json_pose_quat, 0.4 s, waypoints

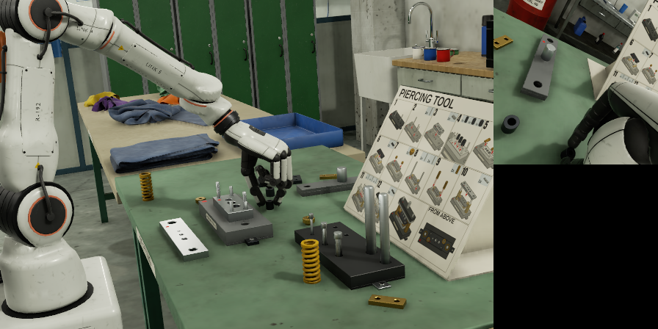R 572 150 28, 0 1 -100, 90 -43 0, 6, tips 22 46 177, 23 83 179, 9 62 106, -14 57 94, -30 56 84. Base. Camera 128 -1206 469, 27 93 -24, 95 -30 -9
{"arm": {"position": [0.572, 0.150, 0.028], "rotation": [0.002, -0.846, -0.534, -0.003], "gripper": 0.006, "thumb": [0.022, 0.046, 0.177], "index": [0.023, 0.083, 0.179], "middle": [0.009, 0.062, 0.106], "ring": [-0.014, 0.057, 0.094], "little": [-0.030, 0.056, 0.084]}, "base": [0.000, 0.000, 0.000]}

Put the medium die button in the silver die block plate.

{"arm": {"gripper": 0.000, "thumb": [0.022, 0.055, 0.175], "index": [0.024, 0.074, 0.176], "middle": [0.009, 0.061, 0.102], "ring": [-0.014, 0.057, 0.091], "little": [-0.030, 0.056, 0.081]}}
